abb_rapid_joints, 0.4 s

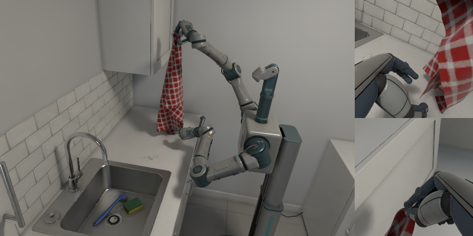R joints 150 20 74 62 -110 -114 95, 558 -259 1642, 54 -73 -42, 25 -34 91, 0, tips 17 41 123, 26 48 119, 6 48 123, -8 28 65, -17 31 56. L joints 60 13 99 114 -151 -95 172, 486 -200 1031, 38 -78 -49, -90 -44 1, 50, tips 15 -15 122, 24 -80 123, 6 -80 123, -9 -31 78, -18 -32 70. Torso joints 841. Camera 317 1232 1881, 12 -88 -47, -98 -17 5
T_ROB_R: MoveAbsJ [150.2,20.3,74.1,61.8,-109.6,-114.3,94.9], vmax, fine, tool0;
T_ROB_R: g_MoveTo 0.0;
T_ROB_R: Set_thumb [16.7,41.5,123.0];
T_ROB_R: Set_index [25.7,48.5,119.2];
T_ROB_R: Set_middle [6.5,47.9,123.2];
T_ROB_R: Set_ring [-8.2,28.3,64.6];
T_ROB_R: Set_little [-16.8,31.1,56.1];
T_ROB_L: MoveAbsJ [60.0,12.7,98.7,113.6,-150.8,-95.2,171.6], vmax, fine, tool0;
T_ROB_L: g_MoveTo 49.6;
T_ROB_L: Set_thumb [14.9,-15.3,121.9];
T_ROB_L: Set_index [23.6,-79.5,123.1];
T_ROB_L: Set_middle [5.9,-80.2,122.6];
T_ROB_L: Set_ring [-8.7,-31.3,78.2];
T_ROB_L: Set_little [-18.4,-32.2,70.2];
Set_torso [840.8];

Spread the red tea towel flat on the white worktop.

T_ROB_R: Set_thumb [20.1,73.5,104.7];
T_ROB_R: Set_index [18.9,36.9,113.7];
T_ROB_R: Set_middle [3.7,32.5,114.2];
T_ROB_R: Set_ring [-8.4,28.4,63.7];
T_ROB_R: Set_little [-16.1,31.1,56.8];
T_ROB_L: MoveAbsJ [61.9,8.4,98.3,106.5,-151.2,-91.7,170.5], vmax, fine, tool0;
T_ROB_L: g_MoveTo 49.5;
T_ROB_L: Set_thumb [15.0,-15.6,122.0];
T_ROB_L: Set_index [23.7,-79.3,123.1];
T_ROB_L: Set_middle [5.9,-80.4,122.7];
T_ROB_L: Set_ring [-8.8,-31.6,77.4];
T_ROB_L: Set_little [-18.0,-32.2,71.3];
